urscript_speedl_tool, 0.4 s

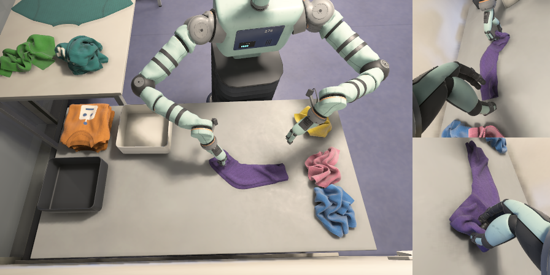R 19 1008 376, -10 99 9, 70 13 -70, 14, tips 13 28 103, 18 53 104, 4 55 105. L 311 874 413, 7 100 5, 79 -9 60, 39, tips 12 -14 104, 18 -65 105, 3 -65 105. Base. Camera 1797, -3 91 42, 100 3 0

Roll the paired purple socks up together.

speedl(in_tool([0.002, 0.012, -0.017, 0.66, 0.01, 0.00]), a=5) # right
rq_move(255) # right
set_thumb([0.002, 0.005, -0.001]) # right
set_index([-0.002, -0.007, 0.001]) # right
set_middle([0.001, -0.006, -0.003]) # right
speedl(in_tool([0.000, 0.000, 0.000, 0.00, 0.00, 0.00]), a=5) # left
rq_move(133) # left
set_thumb([0.000, 0.000, 0.000]) # left
set_index([0.000, 0.000, 0.000]) # left
set_middle([0.000, 0.000, 0.000]) # left
set_base([0.000, 0.000, 0.000])
